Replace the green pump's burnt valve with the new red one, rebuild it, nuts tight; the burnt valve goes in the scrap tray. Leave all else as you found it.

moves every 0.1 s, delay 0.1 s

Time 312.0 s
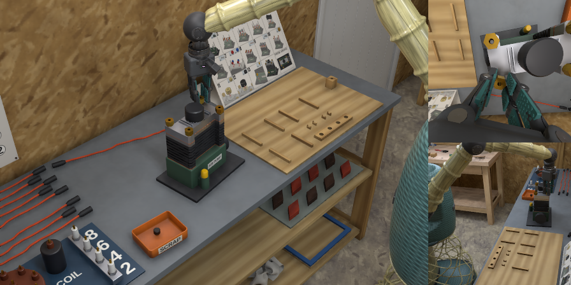C538 R482736612500600500405499468022e596639610

R500501499501555500500e493491463
R500501499501555499500
R500500499500551500500
R500500499501545500500
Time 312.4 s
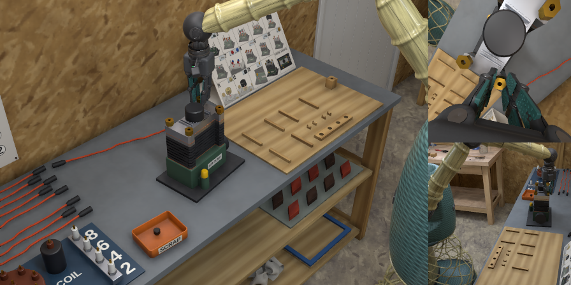C538 R482736612500600500413500549022e593635595

R500500499501536499500e493499474
R500500499500527500500
R500500499500516500500
hold
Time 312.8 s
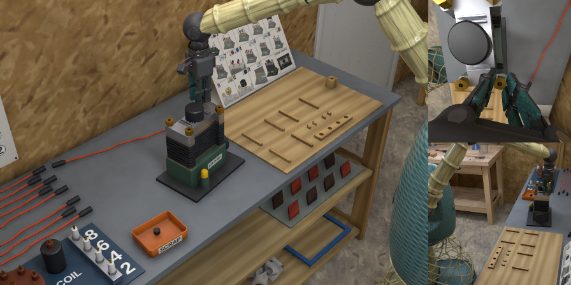C538 R482736612500600500453500588022e591635584

R500500499500501500500
hold
R500500499500500500512
hold
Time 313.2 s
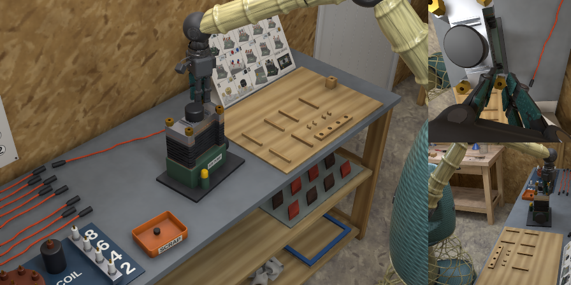C538 R482736612500600500458500591022e590635582

hold
hold
R500500500500499500500
R500500500500489500500
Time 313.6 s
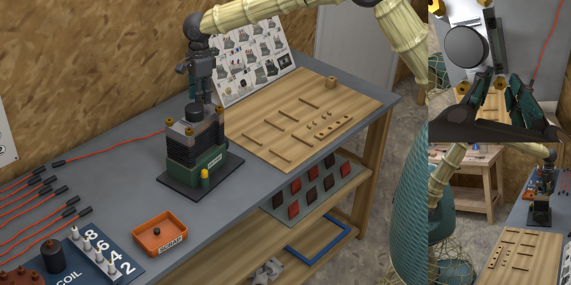C538 R482737612500600500458500591034e590635582

R500500500500476500500
R501500500500463500500
R501500500500452500500e508503534
R500500500500447500500
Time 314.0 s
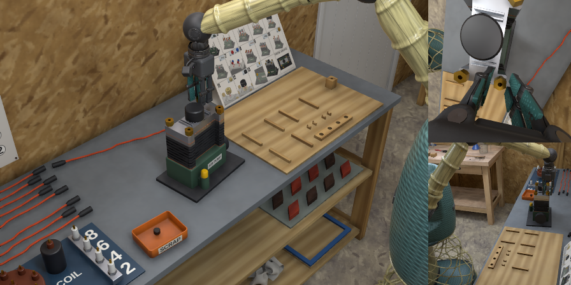C538 R482737612500600500423500564034e592635588

R500500501500446500500e507507538
R500500500500446500500
R500500500500447500500e505511536
R500500500500447499500
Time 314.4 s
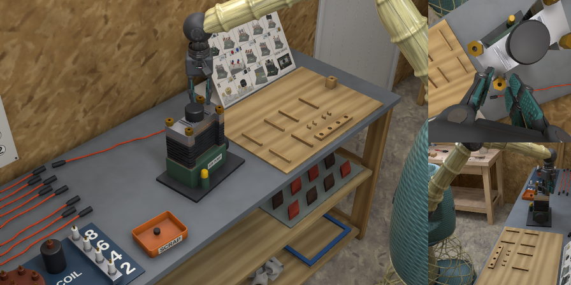C538 R482737612500600500401500487034e595637604

R500500500500446499500
R500500499499446500500e503516533
R500500499499446500500
R500501501500446500500e502518530
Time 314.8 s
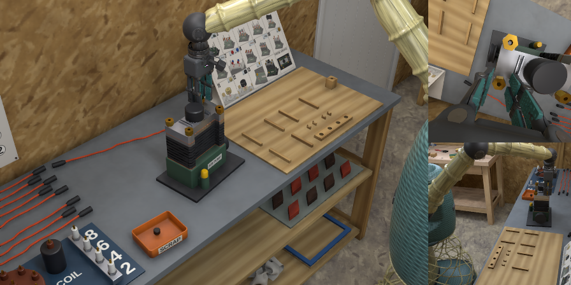C538 R482736612500600500442500418034e597643618

R500501500500447500500
R500500499500447499500
R500500499500446499500e500519524
R499500499499446500500
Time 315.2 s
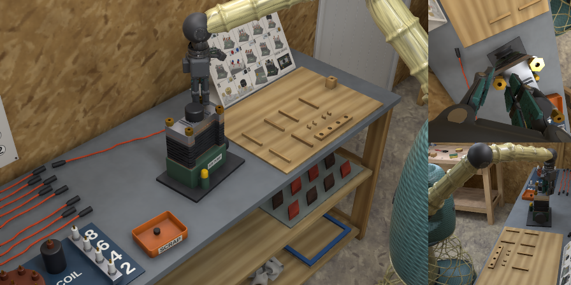C538 R482736612500600501521501402034e598650630

R500501501499446500500
R500500500500446500500e499519519
R500499498500446500500
R500501500500446500500e499518516
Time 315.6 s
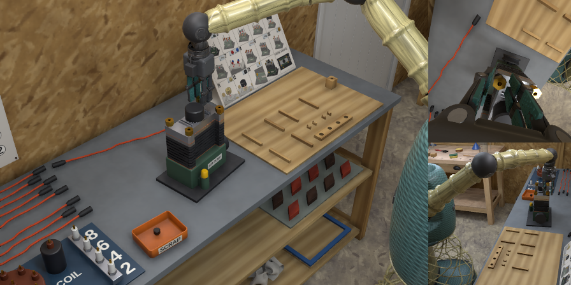C538 R482736612500600500586500449034e598659640

R500501500500446500500
R500500500500447499500e498519514
R500500499500447499500
R500501499500450500500e498517511
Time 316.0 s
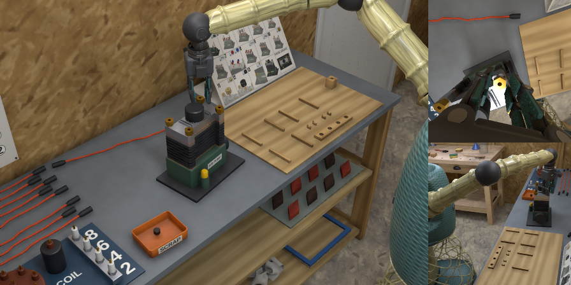C538 R482736612500600500596500528034e597667646

R500500500500455500500
R500499500500463500500
R500500499500473500466
R500500499499484500500e499506504
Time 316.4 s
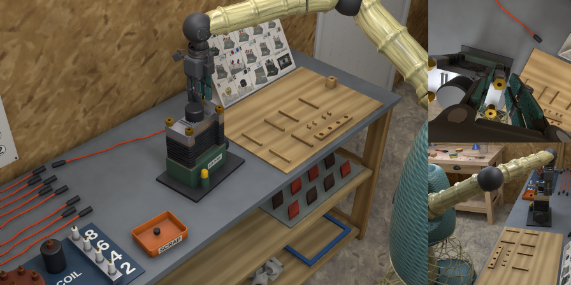C538 R482736612500600501561500579034e597673650

hold
hold
hold
R500500499500511500500
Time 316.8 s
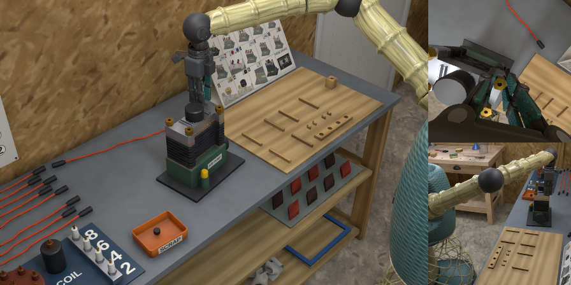C538 R482736612500600500553500585023e597674651

R500500499501526500500e500494496
R500500499501539500500
R500499499500547500500
R500499499500552500500e501484489
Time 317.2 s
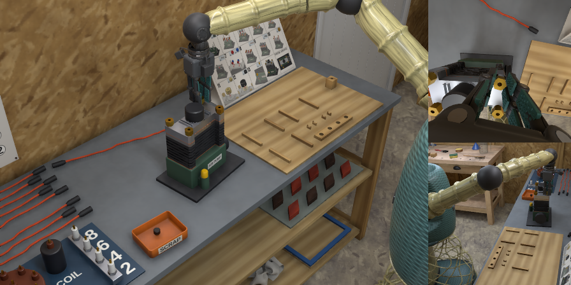C538 R482736612500600500584500554022e597671649

R500499499500553500500
R500499499500554500500e501483487
R500499499501554500500
R500499499501554500500e501482484
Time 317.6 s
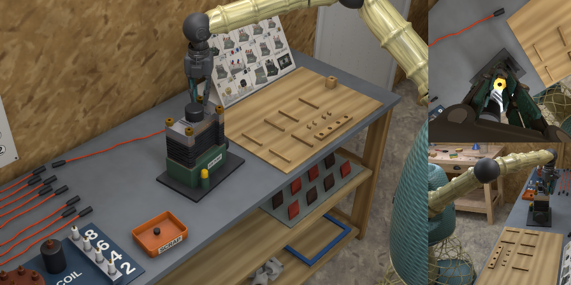C538 R482737612500600500597500475022e598664644

R500499499501554500500
R500499499501555500500
R500499499501556500500e500481479
R500499499501556500500
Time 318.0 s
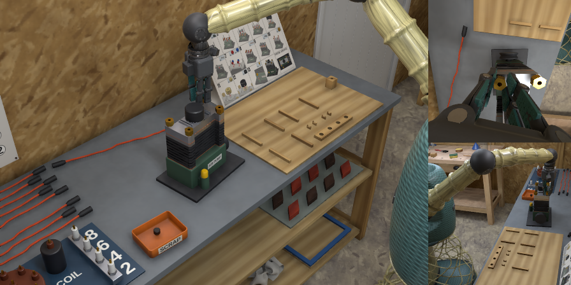C538 R482737612500600500547500412022e598656636

R500499499500557500500
R500499499501557500500e499481474
R500499499501557500500
R500499499500557500500
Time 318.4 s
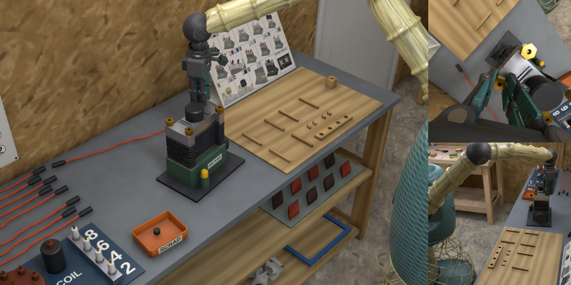C538 R482737612500600500463500407022e598648626

R500498499501557500500e497483469
R500498499501557500500
R500498499500556500500
R500498499501556500500e494488464
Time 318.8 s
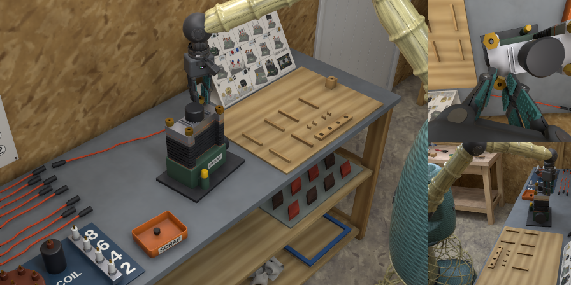C538 R482737612500600500405500469022e596640613

R500498499501557500500
R500498499501557500500
R500498498501557500500e492493461
R500498498501555500500
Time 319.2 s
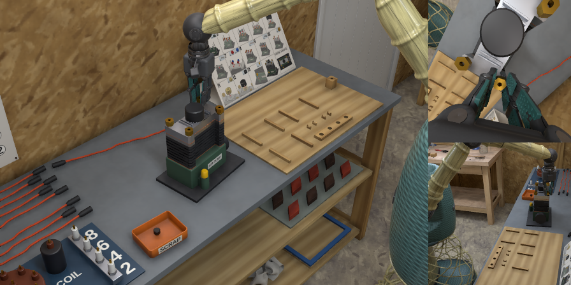C538 R482737612500600500415500553022e593636596

R500498499500550500500
R500497498501543500500
R500497498501533500500
R500497498500523500512e497501486
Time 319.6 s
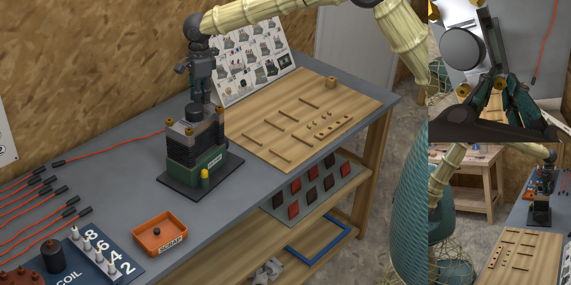C538 R482737612500600500470500596022e590635581

R500497499500511500500
hold
hold
hold
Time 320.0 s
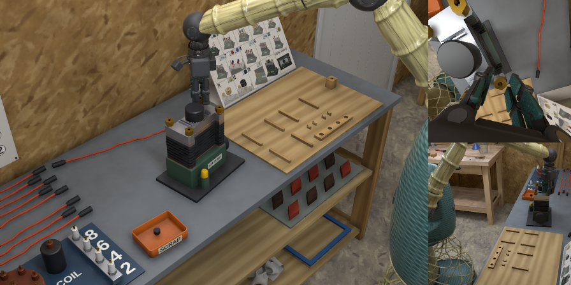C538 R482736612500600500485500599034e589635577

hold
hold
hold
R500500500500485500500
R500500499500468500500
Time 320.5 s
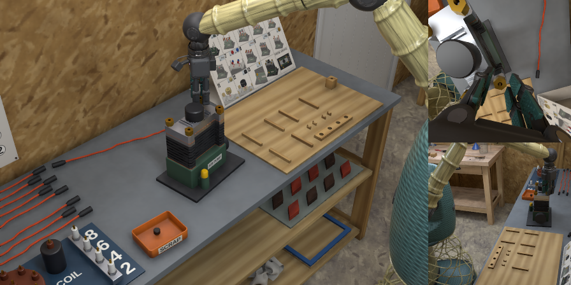C538 R482737612500600500482500598034e589635578

R501500500500455500500e508499531
R501500500500447500500
R500500500500444500500e509504540
R499501500500443499500
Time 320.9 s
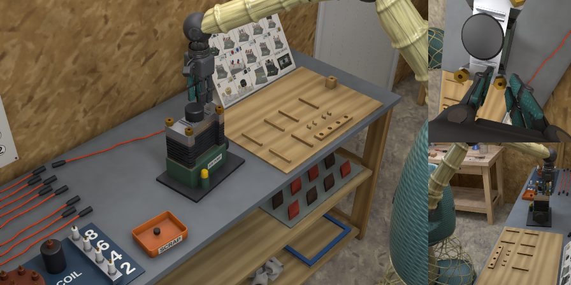C538 R482736612500600500422500562034e592635589

R499500500500443499500
R500500500499443500500e507509540
R501500500499443500500
R500500501500442500500e506514537
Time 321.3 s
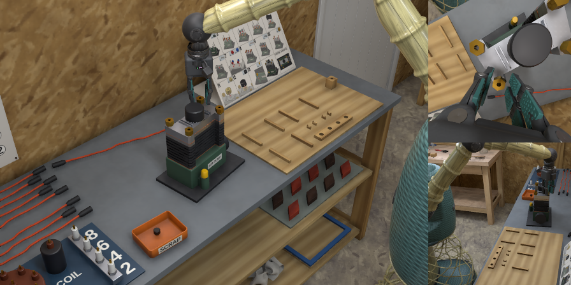C538 R482736612500600500402500480034e595638606

R500501499500442500500
R500500499499443499500
R500500500499443499500e502519531
R500500500500443500500
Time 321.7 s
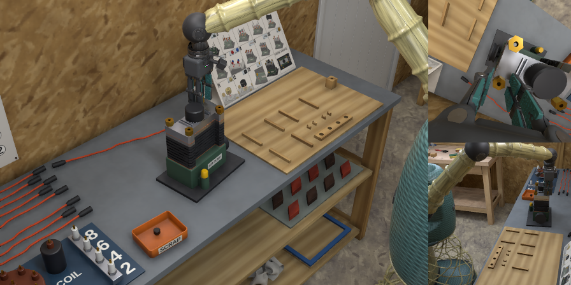C538 R482736612500600500454500411034e597645621

R500501500500444500500e502519527
R500500499500445500500
R500500500499445500500
R500500500499445499500e499520521
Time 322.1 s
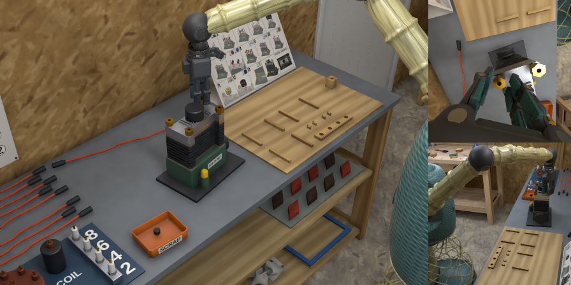C538 R482736612500600500537500407034e598653633

R500500500500446499500
R499501499500446500500e499519518
R500500499500445500500
R501500500500445500500e499519515
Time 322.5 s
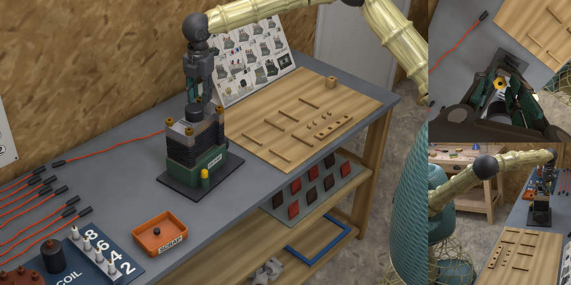C538 R482736612500600500594500465034e598661641

R500500500500448500500
R500500500500452500500e498517512
R500499499500461500500
R500501499499471499466
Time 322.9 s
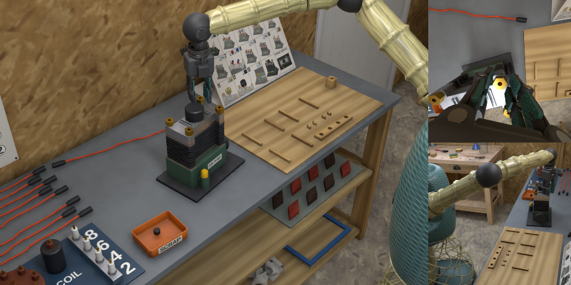C538 R482736612500600500592500539034e597669647

R500500500500482499500
R500500500500493500500
hold
hold
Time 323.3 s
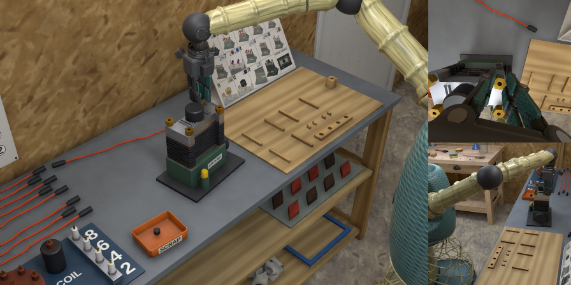C538 R482736612500600500581500559022e597671649

R499500499500510500500
R499500499500524500500e501495497
R499500499500537500500
R500500500500547500500
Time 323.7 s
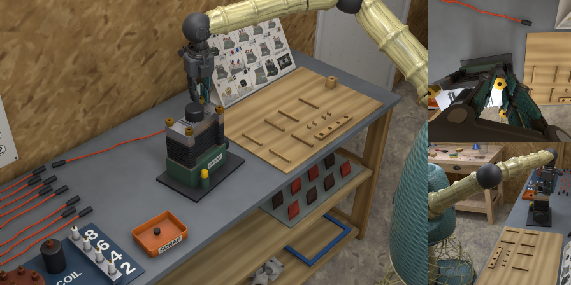C538 R482736612500600500593500537022e597670648

R500500499501552501500e502483488
R499500499501554500500
R499500499501555500500e500482484
R499500499501555500500
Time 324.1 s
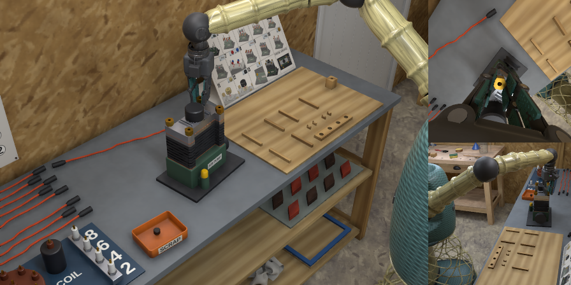C538 R482736612500600500592500460022e598663643

R499500499500555500500
R499500499500555500500e500482481
R499500499501555500500
R499500499501556500500e499481476
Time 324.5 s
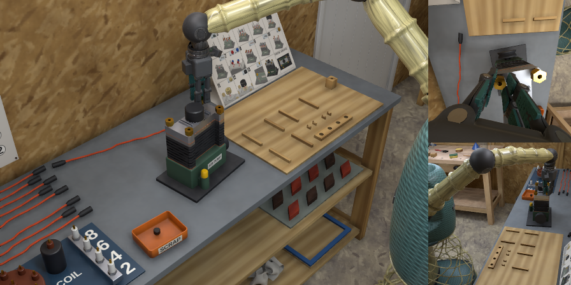C538 R482736612500600499532499405022e598655635

R499499499501557500500
R499499499501557500500e498481472
R499499499501557500500
R499499499501558500500e497483468
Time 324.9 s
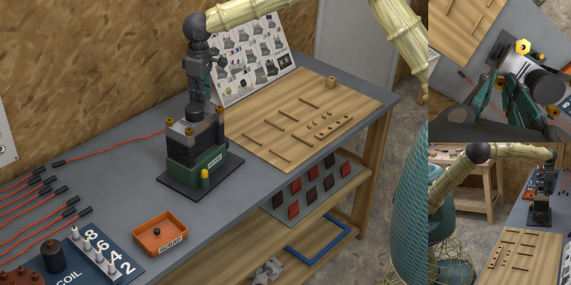C538 R482737612500600499448499414022e598647625

R499499499501558500500
R499499499501557500500
R499499499501557500500e494486463
R499499499501557500500
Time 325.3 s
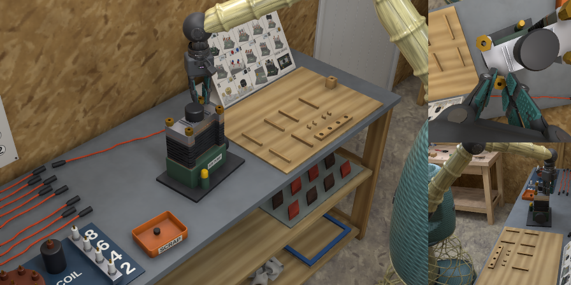C538 R482737612500600499401500485022e596640610

R499499499501558500500e492491461
R499498499501558500500
R499498499501556500500
R499498499501551500500e491497464
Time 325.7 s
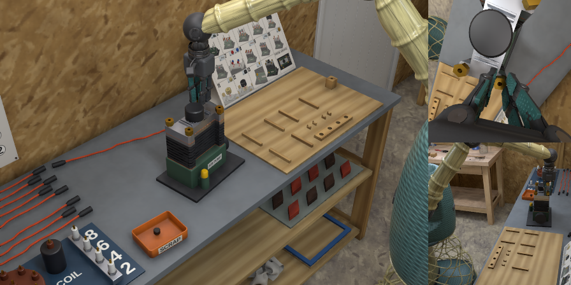C538 R482737612500600499426500567022e593636594

R499498499501545500500
R499498499501535500500
R499498499501524500512
R499498499501512500500
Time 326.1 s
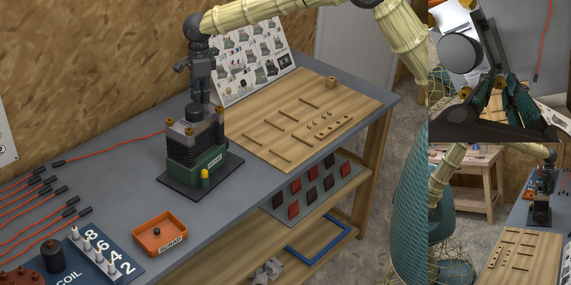C538 R482737612500600500478500597022e590635581

hold
R500500500500500500500
hold
hold
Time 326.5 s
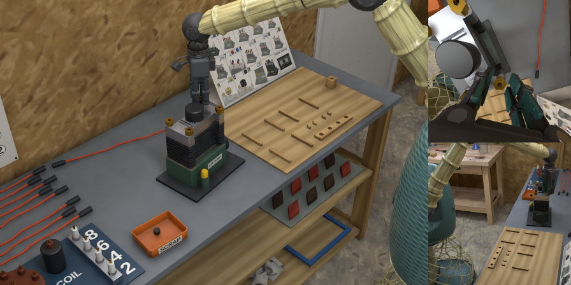C538 R482737612500600500484500599034e589635578

R500499499500498500500
R500500499500485500500
R500500500500470500500e506499523
R501500501500457500500
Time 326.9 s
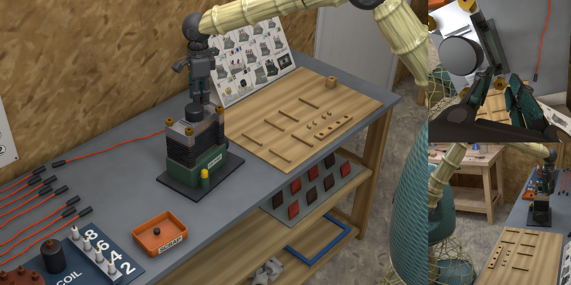C538 R482737612500600500469500595034e589635580

R501500501500449500500
R500500500500445500500e508504539
R500500499500444499500
R500500501499445499500
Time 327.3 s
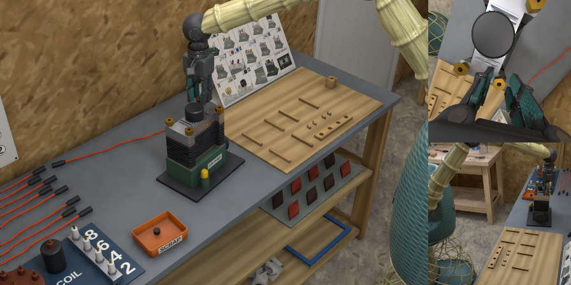C538 R482736612500600501411500545034e593635594

R500500500499445500500e507511539
R500500499500444500500
R500500500500444500500e505513535
R500501499499445500500
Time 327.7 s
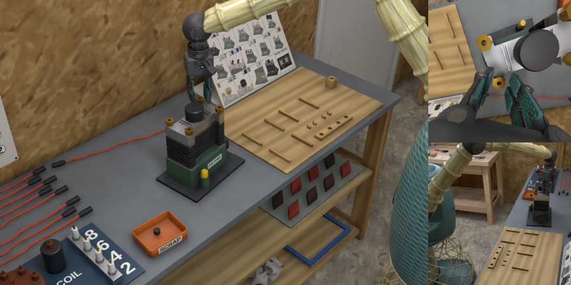C538 R482736612500600501407500462034e596640610

R500501500499445500500
R500500500500444500500e502518530
R500499500500444499500
R500500500500445499500e501520527
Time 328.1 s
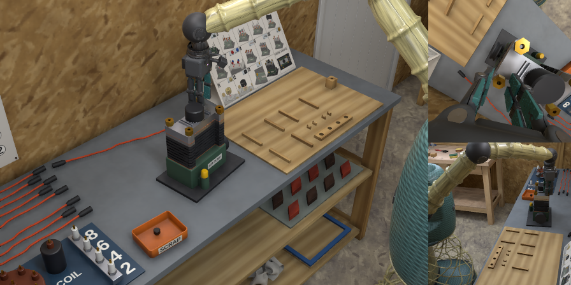C538 R482736612500600500467500405034e598647624

R500501499500445500500
R501501500500444500500
R501500500499444500500e500519521
R500500499499446499500
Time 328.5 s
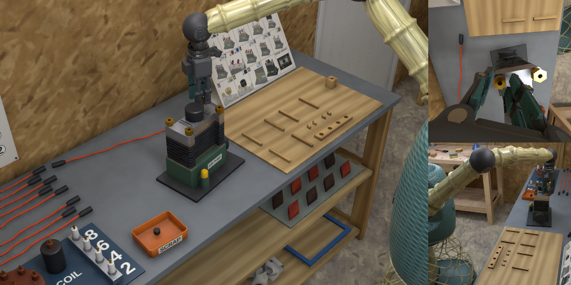C538 R482736612500600500550500413034e598654635

R499500500500447500500e498520518
R500500499500447500500
R501500500500447500500
R500500500500447500500e498518514
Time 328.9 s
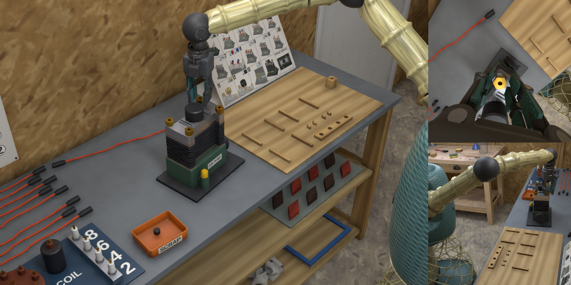C538 R482736612500600500597500477034e597663643

R500500499500447500500
R500501500500450499500e498517511
R500500500500454499500
R500500499499462500500
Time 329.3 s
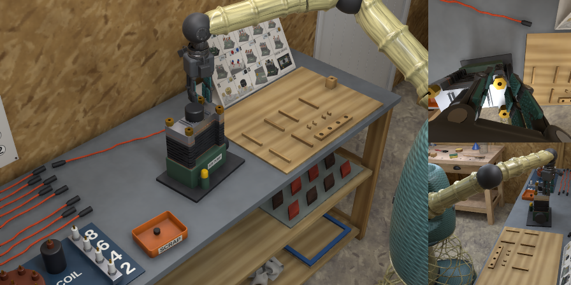C538 R482736612500600501585500552034e597670648

R500500499499472500466
R500500499500484500500e499507504
hold
R500500499500499500500
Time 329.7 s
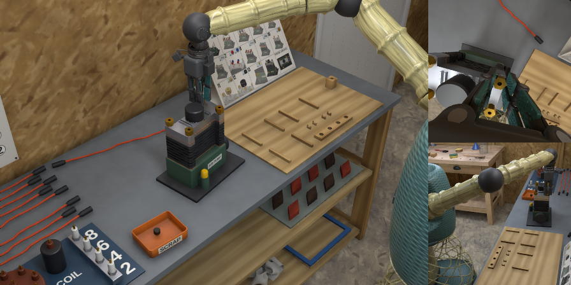C538 R482736612500600500562500579022e596674651

hold
R500500499500511500500
R500500499500526500500
R500500499500539500500e501489493
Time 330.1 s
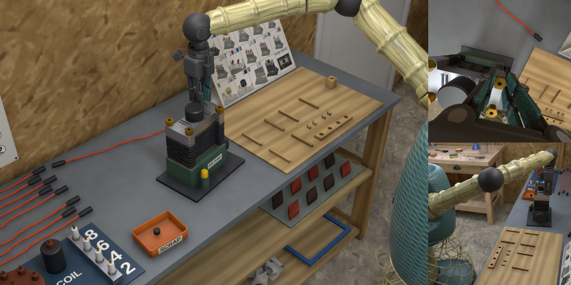C538 R482736612500600500570500571022e596674650

R499500499500547500500
R499500499501552500500e501485489
R499500499501553500500
R499500499500553500500
